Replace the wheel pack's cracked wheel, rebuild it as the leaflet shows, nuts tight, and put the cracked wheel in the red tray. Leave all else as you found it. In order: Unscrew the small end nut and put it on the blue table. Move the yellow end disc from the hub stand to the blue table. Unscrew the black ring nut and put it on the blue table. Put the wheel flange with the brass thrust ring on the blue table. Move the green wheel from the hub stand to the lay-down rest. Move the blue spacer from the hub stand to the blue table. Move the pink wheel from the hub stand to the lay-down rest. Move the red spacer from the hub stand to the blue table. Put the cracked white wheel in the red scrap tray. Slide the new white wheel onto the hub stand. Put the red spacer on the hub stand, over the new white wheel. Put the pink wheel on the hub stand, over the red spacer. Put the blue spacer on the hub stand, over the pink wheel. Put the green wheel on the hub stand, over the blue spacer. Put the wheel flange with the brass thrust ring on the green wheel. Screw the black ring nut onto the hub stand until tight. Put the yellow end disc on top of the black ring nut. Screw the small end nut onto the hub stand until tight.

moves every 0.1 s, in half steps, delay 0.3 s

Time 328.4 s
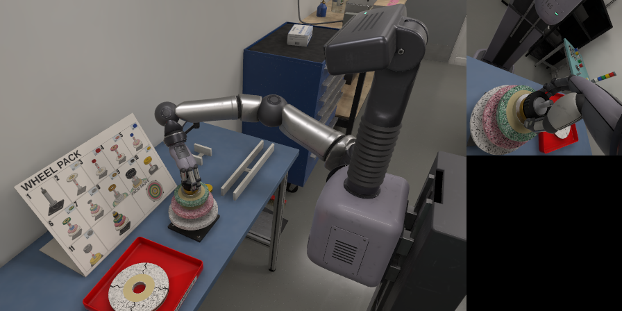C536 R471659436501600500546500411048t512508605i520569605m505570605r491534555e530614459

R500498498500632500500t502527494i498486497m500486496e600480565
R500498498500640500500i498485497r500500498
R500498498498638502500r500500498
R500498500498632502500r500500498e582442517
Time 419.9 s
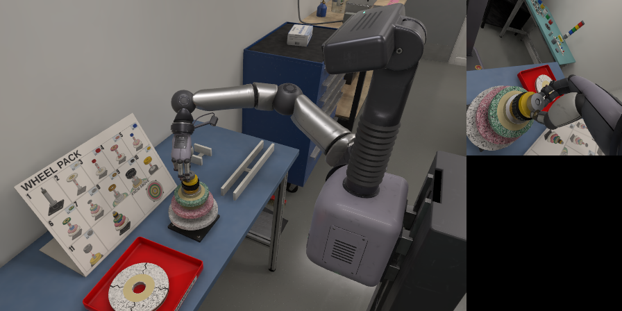C536 R469653436500600500492500400018t512524604i519559605m504551604r491536547e541610467

Rt502493500i500506500m500510501r500499503
Rt502493500i500503500m501511501r500499504
Rt501495501i501500500r500500505
Rt500499501m501503501r501499505
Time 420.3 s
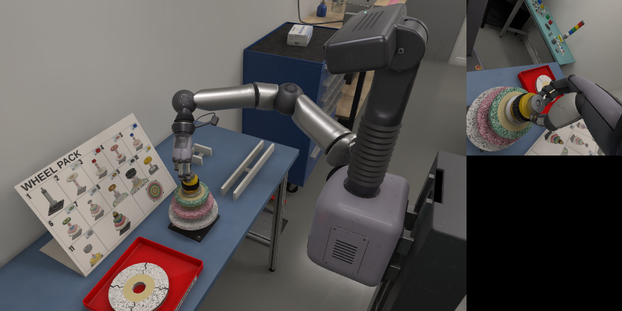C536 R469652436500600500492500400027t511519604i519562605m504555604r491536547e541610467

Ri500499500r501499504
Rr500499503
Rr500499502
hold
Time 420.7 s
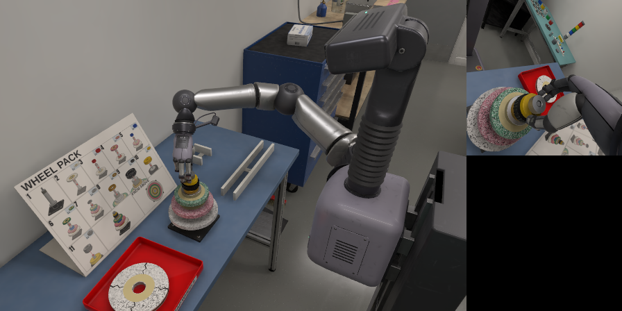C536 R470652436501600500492500400037t513514605i520564605m505564605r491535552e541610467

R500498498500498500500
R502500496500482500500
R504500496500462500500
R504500496500462500500
hold
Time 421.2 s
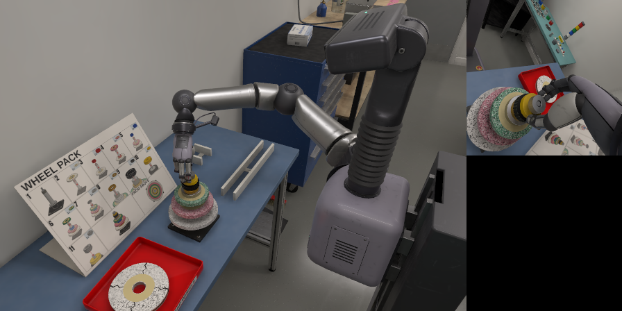C536 R470652436501600500495500400036t512515605i520564605m505564606r492533555e540610467

hold
hold
R502498498
Rt500504500i500498500m500497500
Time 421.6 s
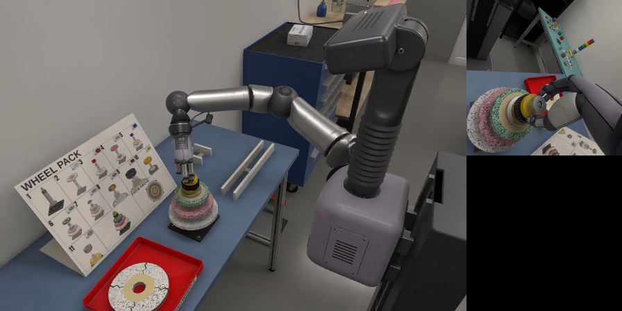C536 R470653435501600500512500401036t512515605i520564605m505564606r492533555e537611464

R502498498t500512500i500489500m500489500
R504498498502500502500t500506499i500497500m500497499
Rt500502500i500498500m500498500
Rt501507498i500496499m500496499
Rt502519495i499490498m500490497r500501498
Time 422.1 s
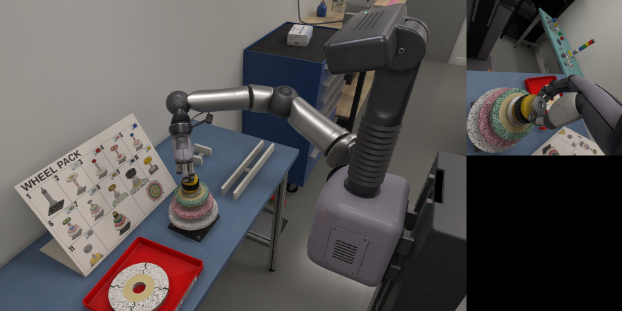C536 R470653435500600500512500401025t512520605i520558606m505558606r492533555e537610465

R502496498500502500500t503529490i499485496m500485495r500500497
Rt503531488i498485495m500485494
Rr500500498
R502496496500502500500r500500498
R502496496500504500500r500500498
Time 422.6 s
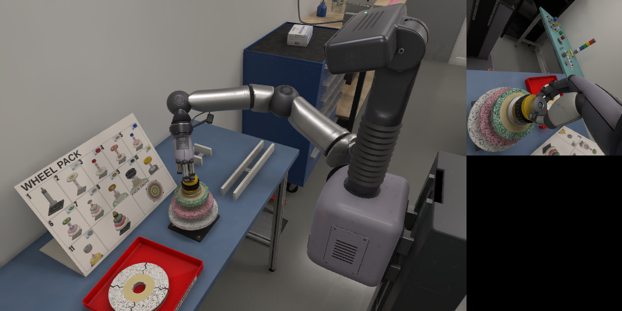C536 R470653436500600501511501401022t513522605i520557605m505557605r492534553e538610465

R502498496500510500500r500500498
R502498496500514500500
R502496496500518500500r500501498
R502496496500518500500
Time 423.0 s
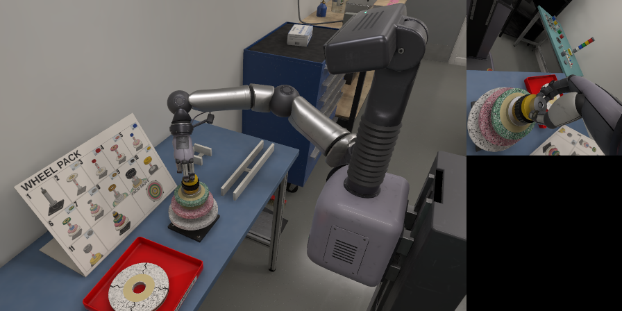C536 R470653436500600501509501400022t513522605i520557605m505557605r492534551e538610465

R502496496500518500500
R502496496500520500500t506529488r500501498
R500496496500520500500
R500496496500520500500
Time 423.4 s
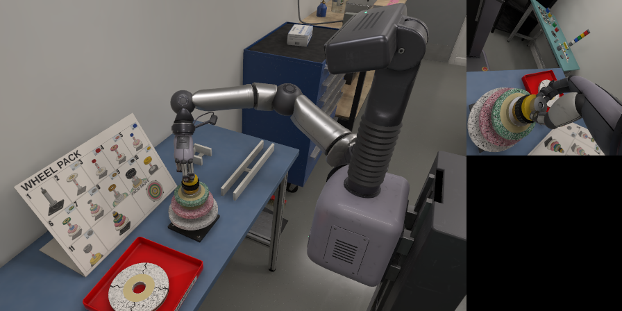C536 R471653436500600501499501400021t510522605i520556605m506557605r492535549e541609467

R500498496500518500500
R500498496500520502500
R500496496500520502500t510529488m499484493r500501500
R500496496500520500500
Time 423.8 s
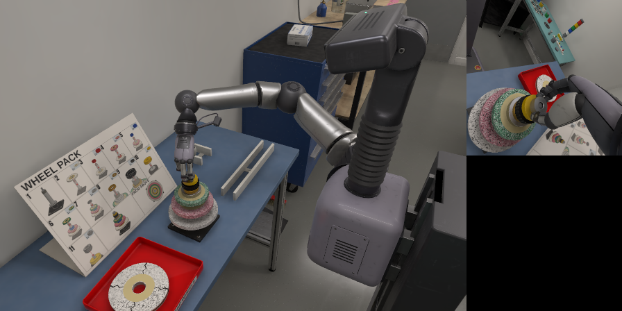C536 R471653436501600500487501401021t509523604i521556605m506557605r492536547e544608468

R500496496500520500500
R500496498500520500500t512530488m498484493
R500496498500520500500
R498498498500520500500t514530487e513500507
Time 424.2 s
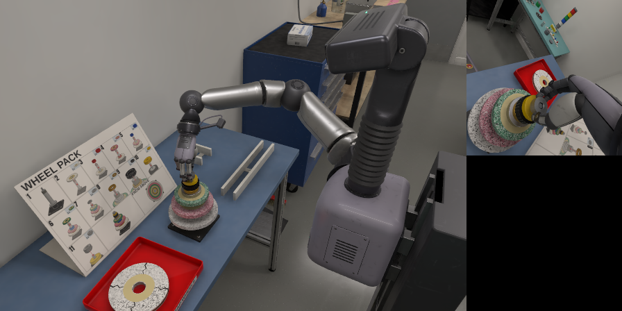C536 R471653435500600500475500403021t507522604i521555605m507557605r492536547e547607470

R498498498500520500500
R498498498500520500500
R500498496502520500500
R504498496502520500500t514530487i497485495m499486494
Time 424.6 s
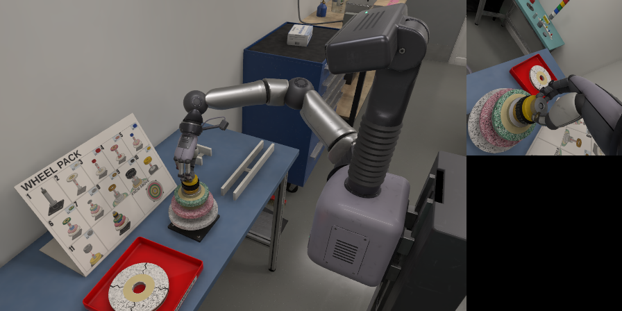C536 R471653435500600500464500407021t507522604i521555605m505557605r492536547e549607471

R505496493500516500500
R506498495500508500500
Ri497484495m501489495
R505498493
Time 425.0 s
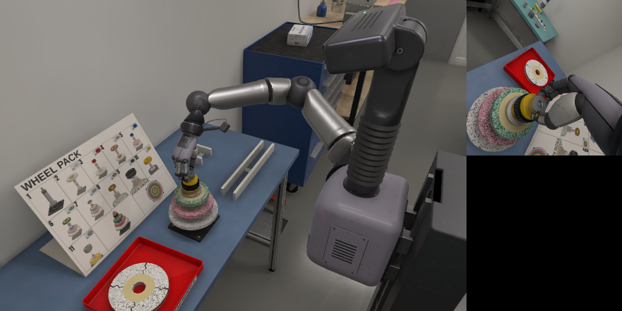C536 R470653436500600501453501412020t509523604i521557605m504554605r492536547e551606471

hold
R504498496500500500500
Rt515530487
R504498496
hold
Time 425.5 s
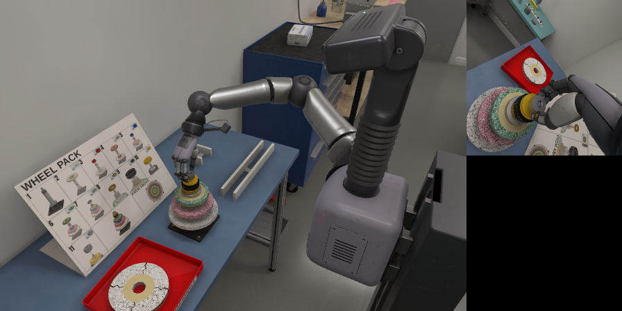C536 R470653436500600500452500413020t509523604i521557605m505554605r492536547e551606471

Rt514528487m499489495
Rt507514496i498492498m499495498
R507496493t499500500i500501500m501500500
R507496493502502498500t500498500i500502500m501502500
Rt501497500i500503500m501503500
Rt502497500i500504500m500503500
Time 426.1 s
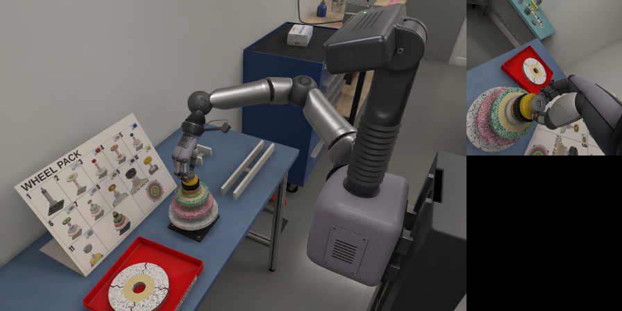C536 R470652436500600500452500412021t509522604i521557605m505555605r492536547e551606471

R504500496500500500500t503492500i500508500m500508500r500499502
Rt503483500i499515500m500518500r500498505
R500500498i499514500m500518500r500498505
Rt501490500i499509500m500511500r500498505
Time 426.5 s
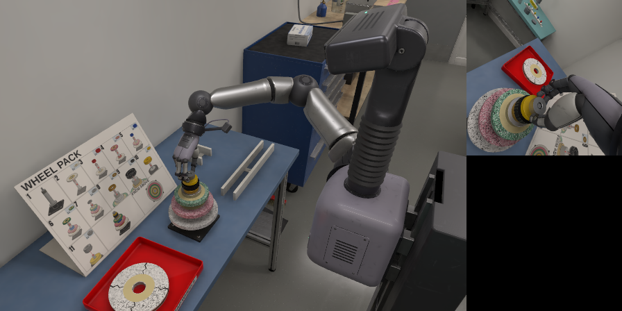C536 R471652435500600501451501413031t510518604i521562605m505560605r492536547e552605471

Rr500499504
hold
Rt501500500r500500502
hold
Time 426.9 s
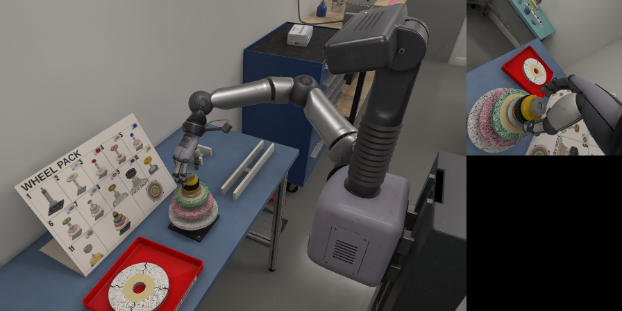C536 R471652435500600500451501413060t512503604i520576606m506576605r492534553e552605471

hold
R502482498
R502458498500502500500
R508442495500512500500
R515444490500526500500
R523456487500536500500
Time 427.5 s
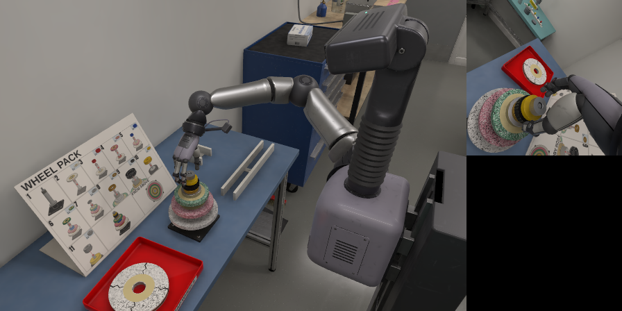C536 R471651436500600500451501413060t513503604i520576606m506576605r492534555e552604471

R527468487500542500500
R527476487500542500500
R525480487500542500500
R525480487500542500500e542474497
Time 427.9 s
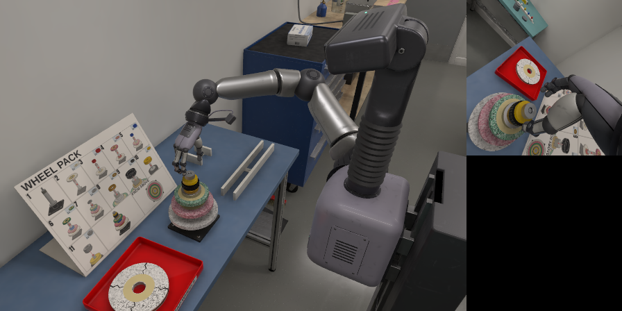C536 R473642434500600500437501422060t513503604i520576606m506576605r492534555e559598471

R525482487500544500500
R525482489500544500500
R525480487500542500500
R525480487500542500500
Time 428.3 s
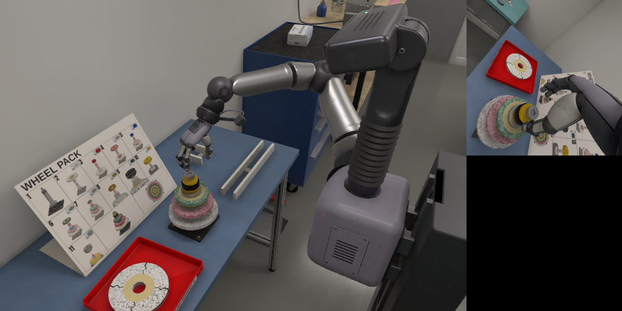C536 R478638433500600500419500442060t513503604i520576606m506576605r492534555e567593471

R525480487500544500500
R525480489500544500500
R525480487500542500500e527466475
R523482489500538498500e522476479
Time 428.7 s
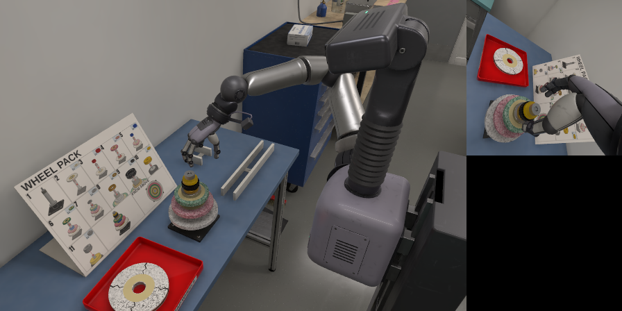C536 R483635431500600500406500466060t513503604i520576606m506576605r492534555e573586467

R519486490500534498500e513486488
R513490492502524500500e508494495
hold
R502496498500504500500
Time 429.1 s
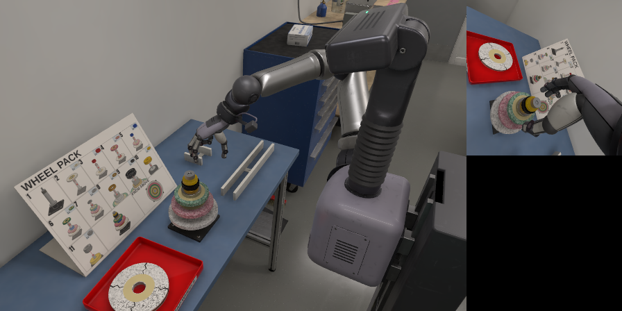C536 R487632429501600500400501491060t513503604i520576606m506576605r492534555e578582464

R500498498
hold
hold
hold
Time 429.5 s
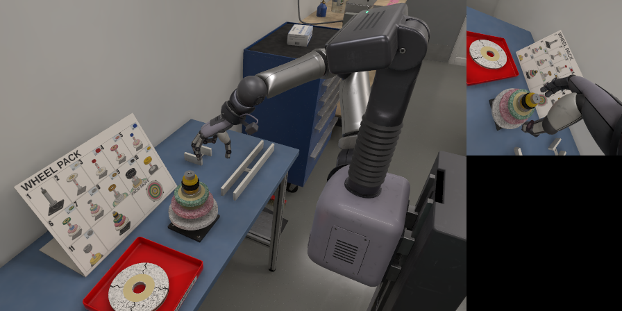C536 R488631429500600500400500499060t513503604i520576606m506576605r492534555e578581464

hold
hold
hold
hold
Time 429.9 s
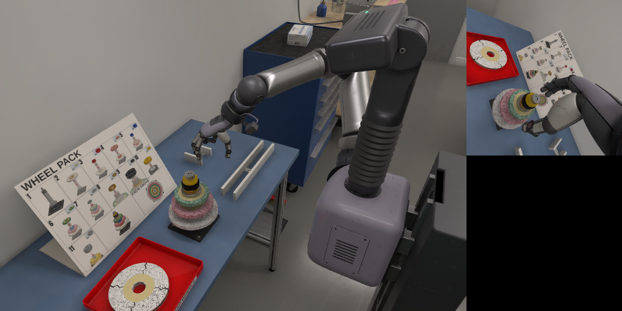C536 R488631429501600500400501499060t513503604i520576606m506576605r492534555e578581464

hold
hold
hold
hold
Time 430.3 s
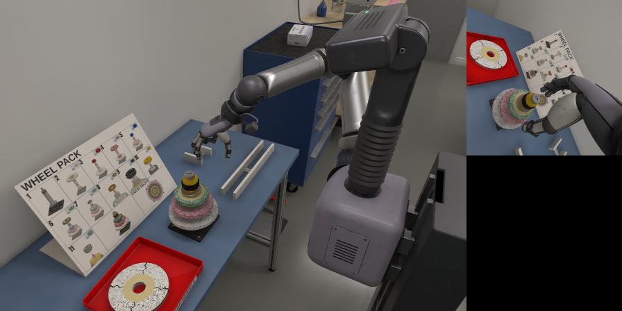C536 R488631429501600500400501499060t513503604i520576606m506576605r492534555e578581464

done
